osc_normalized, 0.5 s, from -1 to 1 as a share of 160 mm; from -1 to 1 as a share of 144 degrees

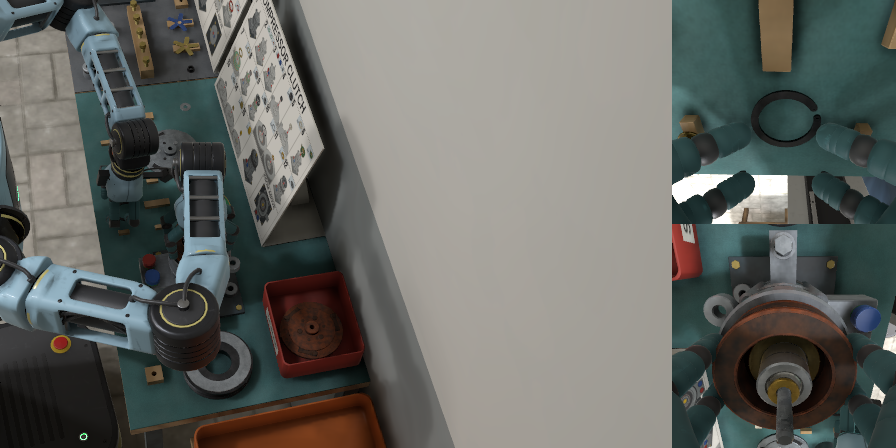R 401 -113 154, -1 0 -100, -100 9 1, 79, tips 19 -47 131, 19 48 131, -19 48 132, -19 -48 131. L 293 85 6, -21 2 -98, -9 -100 -1, 36, tips 18 26 111, 19 -27 111, -19 -27 111, -19 26 111. Base. Camera 135 -960 1553, 30 48 -82, 93 -35 13

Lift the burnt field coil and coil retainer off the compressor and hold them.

[-0.004, 0.000, 0.344, 0.000, 0.000, 0.000, -0.16, 0.000, 0.000, 0.000, 0.000, 0.000, 0.000, 0.000, 0.000, 0.000, 0.000, 0.000, 0.000, 0.000, 0.000, 0.000, 0.000, 0.000, 0.000, 0.34, 0.000, 0.000, 0.000, 0.000, 0.000, 0.000, 0.000, 0.000, 0.000, 0.000, 0.000, 0.000, 0.000, 0.000, 0.000]
